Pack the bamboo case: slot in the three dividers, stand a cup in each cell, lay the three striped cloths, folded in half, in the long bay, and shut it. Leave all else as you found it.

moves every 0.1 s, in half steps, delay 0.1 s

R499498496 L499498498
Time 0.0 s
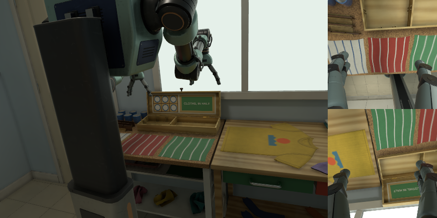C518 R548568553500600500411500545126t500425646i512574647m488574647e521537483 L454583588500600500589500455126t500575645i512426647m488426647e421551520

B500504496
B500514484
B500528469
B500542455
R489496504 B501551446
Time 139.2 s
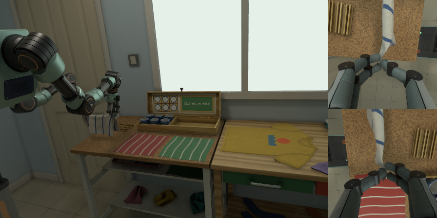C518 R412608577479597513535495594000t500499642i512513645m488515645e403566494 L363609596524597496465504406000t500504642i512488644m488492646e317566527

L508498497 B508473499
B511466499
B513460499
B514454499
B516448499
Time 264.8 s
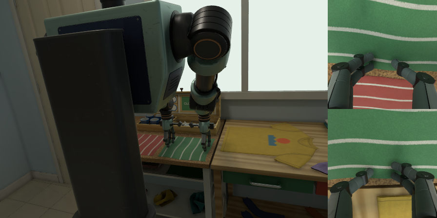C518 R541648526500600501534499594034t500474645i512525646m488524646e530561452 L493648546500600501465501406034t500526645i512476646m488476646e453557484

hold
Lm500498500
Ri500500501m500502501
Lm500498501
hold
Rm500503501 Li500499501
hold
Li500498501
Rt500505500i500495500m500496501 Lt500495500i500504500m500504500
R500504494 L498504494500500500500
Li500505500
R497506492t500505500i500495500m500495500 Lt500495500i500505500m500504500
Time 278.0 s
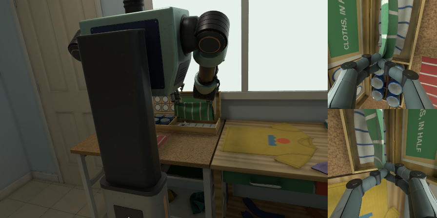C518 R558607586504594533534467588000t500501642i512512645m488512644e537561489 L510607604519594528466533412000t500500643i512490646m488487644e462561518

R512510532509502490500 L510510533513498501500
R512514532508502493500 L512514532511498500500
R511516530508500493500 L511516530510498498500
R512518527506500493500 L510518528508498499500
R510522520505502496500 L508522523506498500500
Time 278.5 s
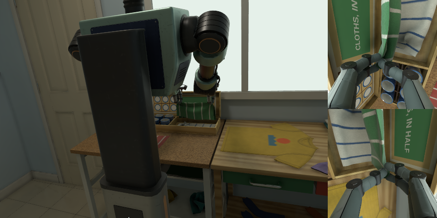C518 R562611596512591540532458585000t500501642i512512645m488512644e540555494 L514611614518591538467542415000t500500643i512490646m488487644e463556523

R507522512 L505522513504500500500
R505520507501500497500 L502520506
R501512504 L501512502
R499506498 L500506500
hold
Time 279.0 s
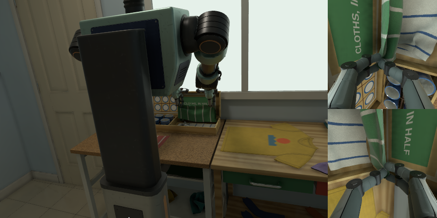C518 R564617599514590541532456584000t500501642i512512645m488512644e542551497 L515617618518590540467544416000t500500643i512490646m488487644e464552526

hold
hold
hold
hold
hold
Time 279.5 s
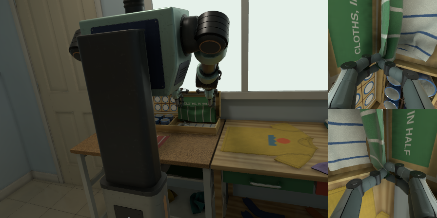C518 R564617599514590542532456584000t500501642i512512645m488512644e542551497 L515617618518590540467544416000t500500643i512490646m488487644e463552526

hold
hold
hold
hold
hold
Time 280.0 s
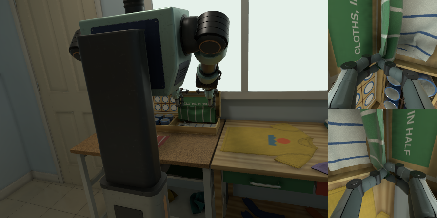C518 R564617599514590542532456584000t500501642i512512645m488512644e542551497 L515617618518590540467544416000t500500643i512490646m488487644e463552526

R498502494 L498500494
R497506492 L497506492
R495512487498500501500 L495512487498498501500
R494516485496500501500 L492516484496498501500
R492516479495500504500 L492518479494500502500
R494512477495500504500 L490516478494502502500
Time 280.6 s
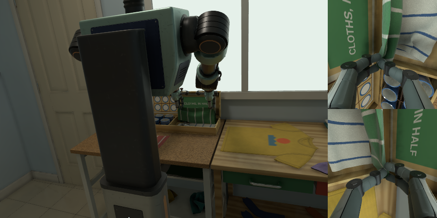C518 R563621597513591540532458585000t500501642i512512645m488512644e542552496 L514621616517591538468542415000t500500643i512490646m488487644e463554525

R492512473494500502500 L491512476494500502500
R490514472494500502500 L488510473494500502500
R490512474494500502500 L490512472494500502500
R490512474493500505500 L490514474494500502500
R491512476493500505500 L491514476492500503500
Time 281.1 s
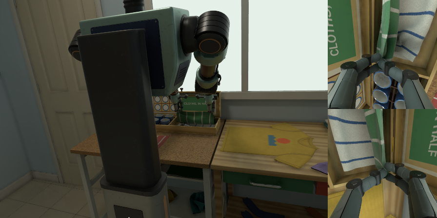C518 R560625591511593535533464587000t500501642i512512645m488512644e540557493 L512625609515593533467536413000t500500643i512490646m488487644e462558522

R490516474494500502500 L489514476492500501500
R491516476494500502500 L489516476494500500500
R491516476492500503500 L491516476494500502500
R491514476494500502500 L492514477492502503500
R491516476494500502500 L491516476492502503500
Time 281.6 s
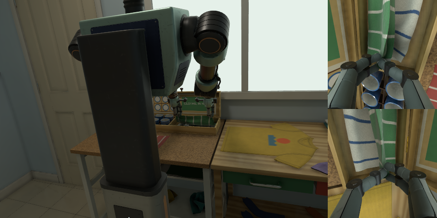C518 R558630585508595529534470589000t500501642i512512645m488512644e539560490 L510630603514595527466530411000t500500643i512490646m488487644e461560520

R492516477492500503500 L491516476494500502500
R492518477493500505500 L492516477494500502500
R492518477493500505500 L492518479492500503500
R492518479492500503500 L490518480492500503500
R493516481492500503500 L490516480492500503500
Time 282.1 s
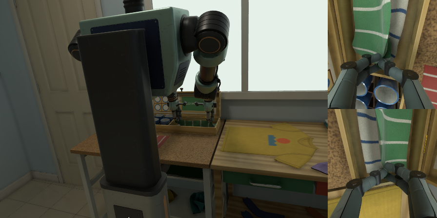C518 R556635579505597523535477591000t500501642i512512645m488512644e539561489 L508635598511597520465523409000t500500643i512490646m488487644e461562518

R493514481494500502500 L491516482492500503500
R494512483494500502500 L494512485494500502500
R496508489 L496508489496500501500
R500502494498500501500
hold
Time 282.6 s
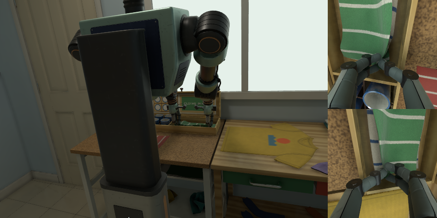C518 R554639576503598518535482592000t500501642i512512645m488512644e539560489 L506640594510598515464517408000t500500643i512490646m488487644e460561519

hold
hold
hold
R500490500502500499500 L500492500502500499500
R501486504504500499500 L502486506504500499500
R503480509506500498500 L503478509506500498500
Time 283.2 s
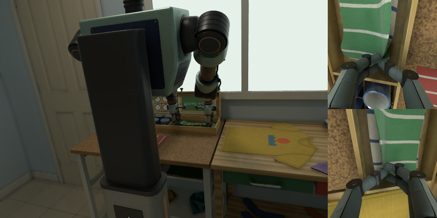C518 R555638576503598519535481592000t500501642i512512645m488512644e539561489 L506638595510598516464519408000t500500643i512490646m488487644e460562519

R505474513508500497500 L505474513508500497500
R506468517509500497500 L506470515508500497500
R506468517509500497500 L506468517509500497500
R509468518509500497500 L506468517509500497500
R509468518509500495500 L506470517509500497500
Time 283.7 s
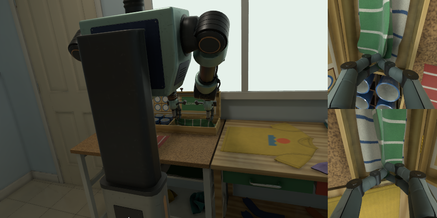C518 R557631582506596526535473590000t500501642i512512645m488512644e538561489 L508631600513596524465527410000t500500643i512490646m488487644e461562518

R507468519509500495500 L510470520509498497500
R507470519509500497500 L508470521509498497500
R510470520509500497500 L508468521509500497500
R510470520509500495500 L507470519510500498500
R508470521509500495500 L508470521510500498500
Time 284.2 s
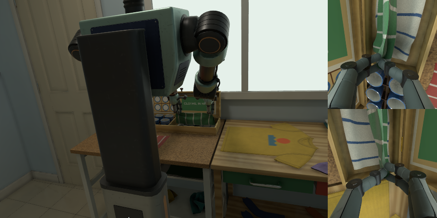C518 R559623588510594534533465587000t500501642i512512645m488512644e538560490 L511623607515594532466535413000t500500643i512490646m488487644e462561519

R507470519509500497500 L508470521509500497500
R508470521511500496500 L508470523511500496500
R508472521511502496500 L508474521511500496500
R508474521509502495500 L508474523509500497500
R508476521509500495500 L509476524510500498500
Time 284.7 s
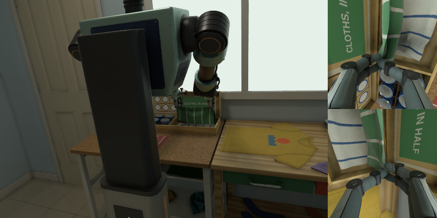C518 R562616595514590542532456584000t500501642i512512645m488512644e538558491 L514616613518590540468544416000t500500643i512490646m488487644e463559521

R508486521511500496500 L509484524512500498500
R510492522511500496500 L512492526511500496500
R510500520509500497500 L509500524509500497500
R507506519508500497500 L508506521508500497500
R504510511 L505510513
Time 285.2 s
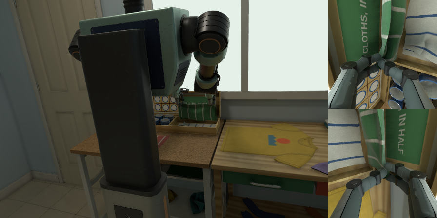C518 R564615601517585549531448580000t500501642i512512645m488512644e540555494 L516615621520585548469552421000t500500643i512490646m488487644e463554525

R503506503502500499500 L502508506
R501504497502500499500 L497502499502500499500
hold
L498496494
L499498496
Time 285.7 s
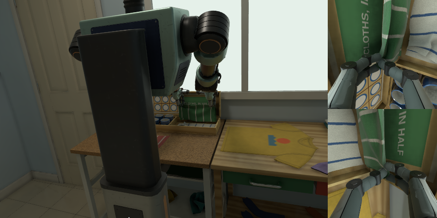C518 R565617602517585550530447579000t500501642i512512645m488512644e541554495 L517617622521585549469553421000t500500643i512490646m488487644e463553526

hold
hold
hold
R498500494 L498500494
R498506494 L497506492
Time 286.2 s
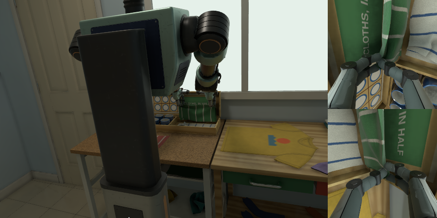C518 R565617602517585550530447579000t500501642i512512645m488512644e541554495 L517617622521585549469553421000t500500643i512490646m488487644e463553526

R497512492 L497512491
R498516490498500501500 L496516489
R497518486 L494518485498500501500
R494518485498500501500 L494518483
R494518483496500501500 L493518481496500500500
